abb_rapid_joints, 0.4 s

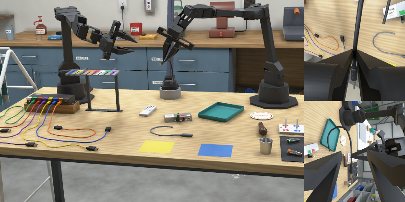R joints 30 9 88 70 81 4, 338 -94 310, -35 87 -35, 0 37 93, 32. L joints 53 15 68 12 70 44, 347 29 260, 12 -47 -87, 16 88 -45, 4. Camera 2019 265 627, -94 -16 -30, -16 99 -4
T_ROB_R: MoveAbsJ [29.6,8.8,87.8,70.4,80.8,4.1], vmax, fine, tool0;
T_ROB_R: g_MoveTo 32.0;
T_ROB_L: MoveAbsJ [52.8,15.1,68.1,11.5,70.0,44.0], vmax, fine, tool0;
T_ROB_L: g_MoveTo 3.9;

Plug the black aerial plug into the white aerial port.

T_ROB_L: MoveAbsJ [59.9,18.0,60.3,7.2,69.7,73.9], vmax, fine, tool0;
T_ROB_L: g_MoveTo 0.0;
